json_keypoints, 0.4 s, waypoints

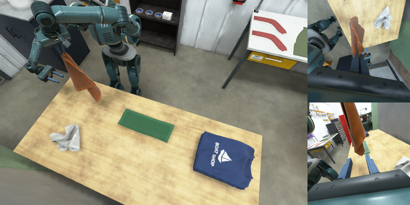R 476 -177 1096, -2 98 -20, 100 1 -1, 40. L 477 65 1420, -4 -30 -95, 86 -50 12, 3. Base. Camera 835 686 1936, -43 -19 -88, -35 93 -3
{"right": {"points": [477.9, -294.3, 1119.8, 445.9, -177.2, 1096.1, 506.2, -176.4, 1095.3]}, "left": {"points": [481.0, 101.1, 1534.7, 486.5, 59.3, 1421.7, 466.7, 70.8, 1418.9]}, "base": [0.0, 0.0, 0.000]}

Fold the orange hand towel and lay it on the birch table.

{"left": {"points": [480.4, 101.3, 1534.8, 485.0, 60.1, 1421.8, 467.5, 70.1, 1419.2]}, "base": [-0.1, 0.3, 0.000]}
